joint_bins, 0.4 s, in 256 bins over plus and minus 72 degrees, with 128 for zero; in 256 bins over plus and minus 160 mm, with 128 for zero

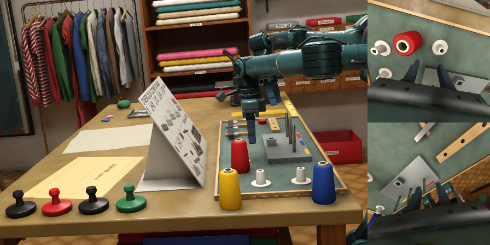R joints 91 46 -87 106 -75 95 -94, 403 -170 147, -21 10 -97, -43 -90 0, 36. L joints 94 24 -99 86 -86 83 -119, 501 88 96, 0 1 -100, 0 -100 -1, 46. Torso joints 428. Base. Camera 539 1387 476, 12 -96 -24, -99 -10 -10

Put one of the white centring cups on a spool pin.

122 138 132 106 145 125 140 83 124 115 128 106 128 127 120 106 128 128 128 128
